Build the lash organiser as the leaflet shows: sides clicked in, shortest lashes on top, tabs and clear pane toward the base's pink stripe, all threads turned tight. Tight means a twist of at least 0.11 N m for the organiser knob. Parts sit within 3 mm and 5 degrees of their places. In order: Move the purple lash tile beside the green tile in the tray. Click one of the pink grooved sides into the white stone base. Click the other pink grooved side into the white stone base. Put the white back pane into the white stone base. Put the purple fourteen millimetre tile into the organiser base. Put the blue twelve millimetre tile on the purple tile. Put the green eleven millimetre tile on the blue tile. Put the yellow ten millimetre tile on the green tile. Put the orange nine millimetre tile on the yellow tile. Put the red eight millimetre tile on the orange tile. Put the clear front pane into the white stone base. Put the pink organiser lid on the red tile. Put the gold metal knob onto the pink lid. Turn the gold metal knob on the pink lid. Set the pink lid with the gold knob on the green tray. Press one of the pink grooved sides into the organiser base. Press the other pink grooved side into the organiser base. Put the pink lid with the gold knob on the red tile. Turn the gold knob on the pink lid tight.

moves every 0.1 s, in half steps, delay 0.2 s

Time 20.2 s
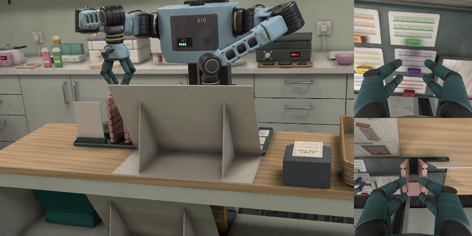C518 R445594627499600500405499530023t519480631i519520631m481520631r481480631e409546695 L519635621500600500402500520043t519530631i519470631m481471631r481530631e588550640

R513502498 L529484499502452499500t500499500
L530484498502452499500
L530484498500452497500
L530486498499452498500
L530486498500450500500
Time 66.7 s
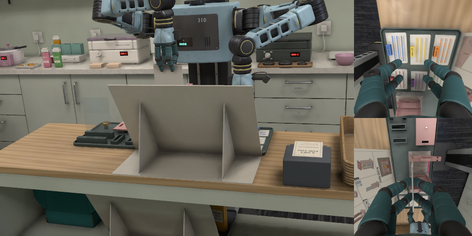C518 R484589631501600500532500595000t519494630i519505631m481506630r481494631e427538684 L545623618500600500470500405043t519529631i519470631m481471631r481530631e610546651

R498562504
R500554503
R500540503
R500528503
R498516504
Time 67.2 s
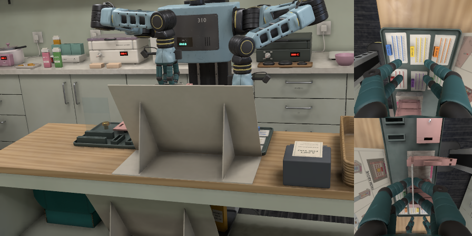C518 R484603632501600500532499595000t519493630i519505631m481506630r481494631e426544683 L545623618500600500470500405043t519529631i519470631m481471631r481530631e610546651

hold
hold
hold
R500498503t500520489i500466474m500467475r500533477 L483504507t500494500i500506500m500506500r500494500
Rt500507497i500487493m500487493r500512494 L465510513t500497499i500505499m500504499r500496499
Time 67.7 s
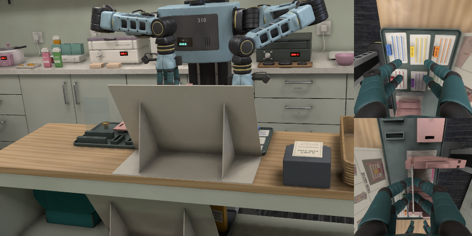C518 R484605632501600500532500595000t519493630i519505631m481506630r481494631e426545683 L545623618500600500470500405043t519529631i519470631m481471631r481530631e610546651

Rt500499500i500501500m500501500r500499500 L445518519t500489497i500518495m500517495r500483495
R497496502t500497500i500503500m500503500r500497500 L431522524t500495500i500505500m500505500r500495500e445494468
R497482502t500495500i500505500m500505500r500495500 L419526528i500504501m500503501r500497501e433494464
R494464502t500492500i500509499m500508500r500491499 L413528530t500498502i500499502m500499502r500500502
R484452502e495472511 L416528530t500492498i500514496m500513497r500487497
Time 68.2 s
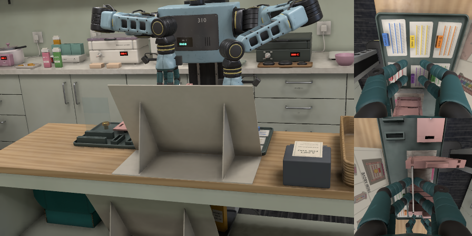C518 R483603631501600500532500595005t519489631i519510631m481510630r481490631e426544683 L532628622501600500470501405024t519521631i519480631m481480630r481520630e601545646

R468450500t500496500i500505500r500495500e488474514 L424524527t500499500i500501500m500501500r500499500
R445450502m500502500 L439520521r500501501
R421452507 L453514516t500503501i500494502
R398464516 L471508511i500496501m500497501
R384478524
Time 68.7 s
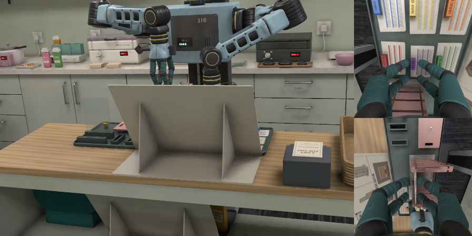C518 R475594631501600500532500595016t519484631i519516631m481516631r481483631e422540687 L518632626501600500470501405020t519519631i519483631m481482630r481518631e587547640

R374490531
R374494533501498502500
R372496535 L501500502
R374496533
R373498532
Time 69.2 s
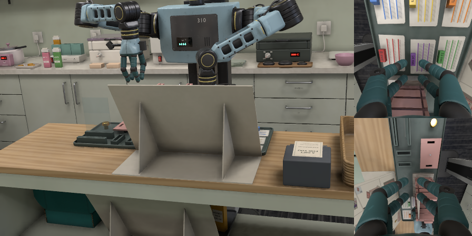C518 R446591638501600500531500595016t519484631i519516631m481516631r481483631e406541701 L516633627500600500470500405022t519519631i519481631m481481631r481519631e586547640

R377498531
R386498530
R401496526e476504546
R421496520
R442496515
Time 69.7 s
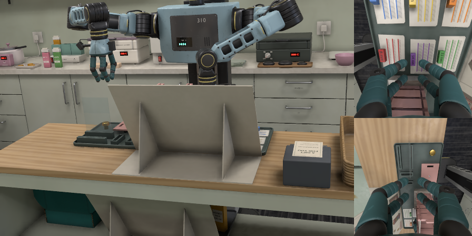C518 R423590643501600500531500595016t519484631i519516631m481516631r481483631e396544715 L516633627500600500470500405022t519519631i519481631m481481631r481519631e586547640

R465498510500498503500
hold
hold
hold
hold
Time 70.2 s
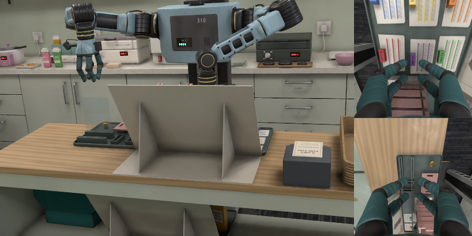C518 R415590645500600500530500595016t519484631i519516631m481516631r481483631e395544719 L516633627500600500470500405022t519519631i519481631m481481631r481519631e586547640

hold
hold
R504498499 L503500500
R506498498
hold
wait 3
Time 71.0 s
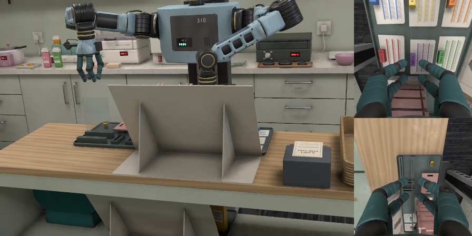C518 R416590645500600500530500595016t519484631i519516631m481516631r481483631e395544718 L517633627500600500470500405022t519519631i519481631m481481631r481519631e586547640

L503514500
L503530500500502500500
L504544499
L503546498498502501500
L504538499
L502526499
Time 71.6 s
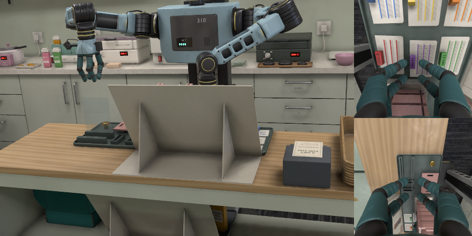C518 R416590645500600500530500595016t519484631i519516631m481516631r481483631e395544718 L517638626501600501469501405022t519519631i519481631m481481631r481519631e584550639

L501514502
hold
hold
Lt500496500i500505500m500504500r500495500
hold
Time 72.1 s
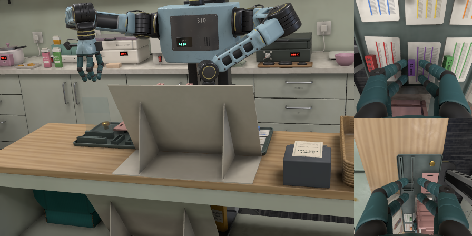C518 R416590645500600500530500595016t519484631i519516631m481516631r481483631e395544718 L517643626500600500469500405022t519519631i519481631m481481631r481519631e584552639

Lt500496500m500504500r500495500
Lt500496500i500499500m500504500r500495500
Lt500496500i500499500m500504500r500495500
Lt500496500m500504500r500495500
Lt500496500m500504500r500495500
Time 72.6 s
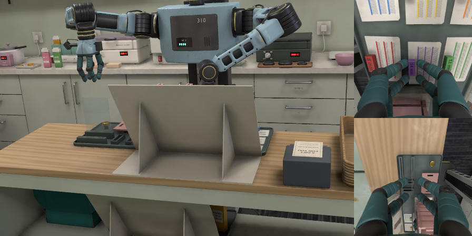C518 R416590645500600500530500595016t519484631i519516631m481516631r481483631e395544718 L517643626500600500469500405014t519513631i519483631m481486631r481512631e584552639

Lt500496500m500504500r500495500
Lt500495500m500504500r500495500
Lt500501500m500504500r500495500
Lm500504500r500497500
Lt500495498i500508498m500506498r500494497
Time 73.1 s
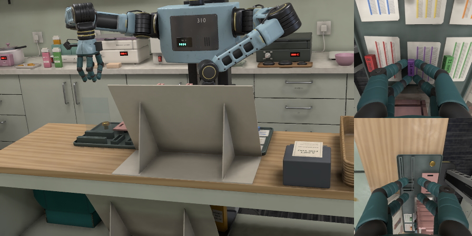C518 R416590645500600500530500595016t519484631i519516631m481516631r481483631e395544718 L517643626500600500469500405011t519510631i519482631m481492631r481506631e584552639

Lt500484493i500522490m500520489r500480488
Lt500476487i500534480m500531478r500468477
L502498503t500475485i500537476m500534474r500466473
L505482511m500533475
L511464522r500467474
L523458545498502501500
